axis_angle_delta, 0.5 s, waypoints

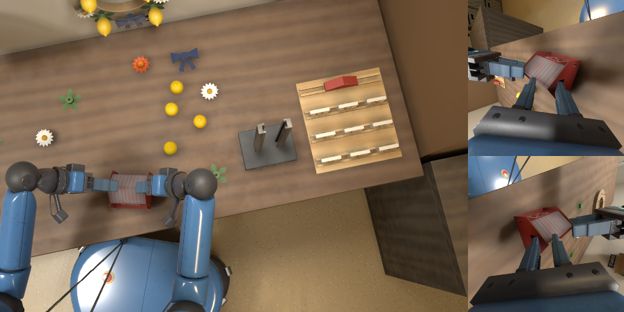R 393 -44 104, -9 70 -71, -9 70 71, 26. L 382 51 109, 8 -70 -71, -9 70 -70, 40. Base. Camera 313 -299 1410, 15 3 -99, 16 -99 -1

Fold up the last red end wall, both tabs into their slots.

right position: 0.9 -5.2 5.3; rotation: 0.12 -0.68 -0.73 8.9; gripper: 6.0
left position: -0.4 5.2 5.3; rotation: 0.10 -0.70 0.71 8.7; gripper: 6.3
base: 0.0 0.0 0.0
